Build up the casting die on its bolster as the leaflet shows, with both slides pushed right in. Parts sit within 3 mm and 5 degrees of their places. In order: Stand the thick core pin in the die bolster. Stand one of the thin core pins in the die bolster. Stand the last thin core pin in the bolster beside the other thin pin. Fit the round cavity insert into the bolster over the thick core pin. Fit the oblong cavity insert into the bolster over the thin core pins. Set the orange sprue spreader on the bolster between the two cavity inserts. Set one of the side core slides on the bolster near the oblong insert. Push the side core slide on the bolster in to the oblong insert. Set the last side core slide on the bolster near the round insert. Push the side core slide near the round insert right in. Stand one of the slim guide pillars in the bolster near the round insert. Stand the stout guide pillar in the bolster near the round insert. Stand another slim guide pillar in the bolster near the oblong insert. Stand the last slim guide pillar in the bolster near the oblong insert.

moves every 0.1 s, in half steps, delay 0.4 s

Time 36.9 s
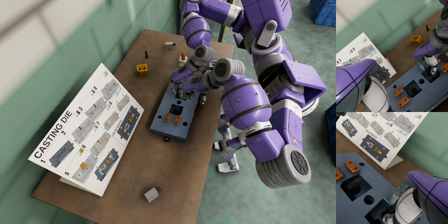C556 R511686405499599484400499497016t515525624i515567626m506544570r490541563e525617485 L521652369500600499592500460050t515498625i515409626m506457574r490460566e570623291

R469464555504508499500r500500501
R454474576504510499500e537488572
R450484585504510499500e542494571
R449488587504510499500e543502567
R449492589504512499500e542508563
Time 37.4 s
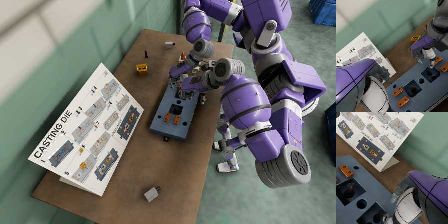C556 R507679412499599487400499500014t515526624i515568626m506543574r490540566e529613492 L521652368500600500592500460050t515498625i515409626m506457574r490460566e570623291

R449494587504512501500e540510554
R449496587504510501500e539508545
R449498587504510499500
R446498590506512500500
R449502587506512500500
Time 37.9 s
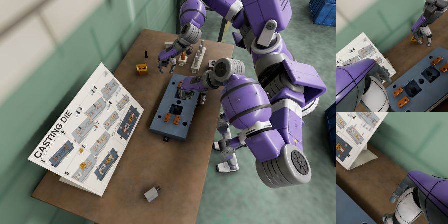C556 R493675436498600490401499511014t515526624i515568626m506543574r490540566e540614510 L521652369500600500592500460050t515498625i515409626m506457574r490460566e570623291

R449502587504512499500
R449504587504512499500e520508518
R449504587504512499500e515504513
R450504585504510501500e513508512
R450508583504510499500e508510509
